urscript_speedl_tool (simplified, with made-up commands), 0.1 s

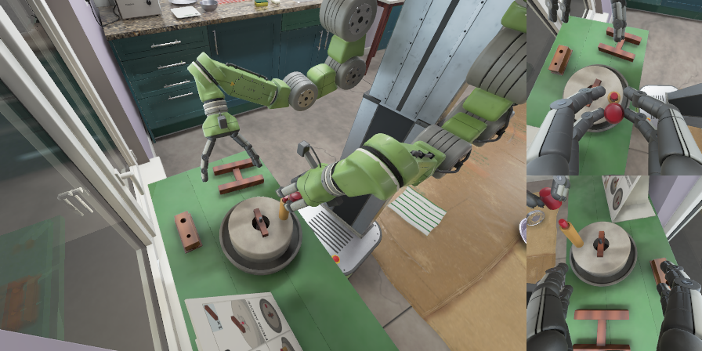R -80 483 432, 23 76 -60, -94 0 -35, 126, tips 19 -74 147, 18 74 146, -18 74 146, -18 -74 146. L 78 456 337, -37 82 43, 77 1 64, 24, tips 18 20 147, 18 -20 147, -18 -21 146, -18 21 147. Base. Camera 672, 1 76 65, 100 -1 0

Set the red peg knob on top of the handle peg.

right: speedl(in_tool([0.000, 0.000, 0.000, 0.00, 0.00, 0.00]), a=5)
right: rq_move(0)
right: set_thumb([0.000, 0.000, 0.000])
right: set_index([0.000, 0.000, 0.000])
right: set_middle([0.000, 0.000, 0.000])
right: set_ring([0.000, 0.000, 0.000])
left: speedl(in_tool([0.000, 0.000, 0.000, 0.00, 0.00, 0.00]), a=5)
left: rq_move(205)
left: set_thumb([0.000, 0.000, 0.000])
left: set_index([0.000, 0.000, 0.000])
left: set_middle([0.000, 0.000, 0.000])
left: set_ring([0.000, 0.000, 0.000])
set_base([0.000, 0.000, 0.00])
